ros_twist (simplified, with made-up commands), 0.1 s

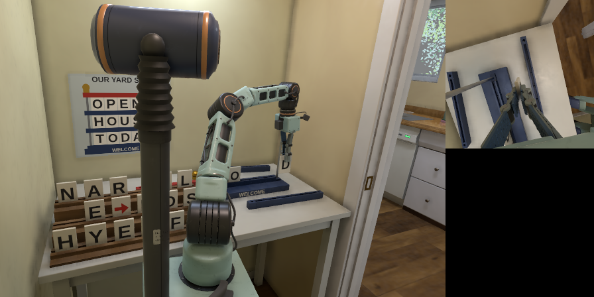R 455 -432 188, 0 -10 -100, -99 -14 2, 7. Base. Camera -584 154 572, 92 -27 -30, -26 -96 6

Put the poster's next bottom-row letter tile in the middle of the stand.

twist: {linear: {x: 0.150, y: 0.206, z: -0.085}, angular: {x: 0.00, y: 0.00, z: 0.00}}
gripper: {position: 0.000}
cmd_vel: {linear: {x: 0.000, y: 0.000}, angular: {z: 0.00}}
